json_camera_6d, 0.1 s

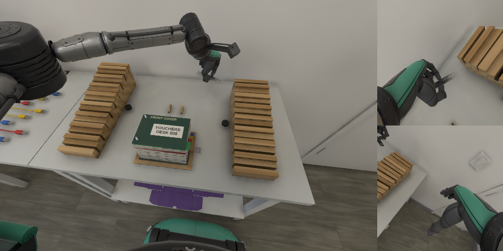R 451 -45 278, 1 59 81, 13 -80 58, 96, tips 15 -12 123, 21 106 124, 4 106 125, -13 107 122, -28 104 102. L 79 -178 574, 1 58 82, -51 70 -49, 6, tips 18 -32 107, 18 -60 109, 7 -45 63, -10 -43 56, -22 -42 51. Base. Head 8 45. Camera 464, -2 -59 -80
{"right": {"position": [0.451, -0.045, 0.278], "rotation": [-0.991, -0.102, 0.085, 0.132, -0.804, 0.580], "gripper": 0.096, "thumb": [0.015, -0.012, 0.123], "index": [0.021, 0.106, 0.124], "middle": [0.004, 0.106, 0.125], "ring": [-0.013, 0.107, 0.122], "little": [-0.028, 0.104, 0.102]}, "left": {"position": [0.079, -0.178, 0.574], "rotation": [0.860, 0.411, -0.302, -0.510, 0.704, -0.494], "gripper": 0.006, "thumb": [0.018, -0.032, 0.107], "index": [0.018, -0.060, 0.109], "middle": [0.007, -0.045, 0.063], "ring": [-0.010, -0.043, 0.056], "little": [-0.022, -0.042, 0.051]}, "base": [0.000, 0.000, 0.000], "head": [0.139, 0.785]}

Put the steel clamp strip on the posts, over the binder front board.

{"right": {"position": [0.451, -0.045, 0.278], "rotation": [-0.991, -0.101, 0.086, 0.132, -0.804, 0.580], "gripper": 0.096, "thumb": [0.015, -0.012, 0.123], "index": [0.021, 0.106, 0.124], "middle": [0.004, 0.106, 0.125], "ring": [-0.013, 0.107, 0.122], "little": [-0.028, 0.104, 0.102]}, "left": {"position": [0.055, -0.169, 0.543], "rotation": [0.758, 0.524, -0.389, -0.652, 0.620, -0.437], "gripper": 0.000, "thumb": [0.018, -0.038, 0.103], "index": [0.020, -0.052, 0.105], "middle": [0.007, -0.045, 0.063], "ring": [-0.011, -0.043, 0.056], "little": [-0.021, -0.041, 0.052]}, "base": [0.000, 0.000, 0.000], "head": [0.140, 0.784]}
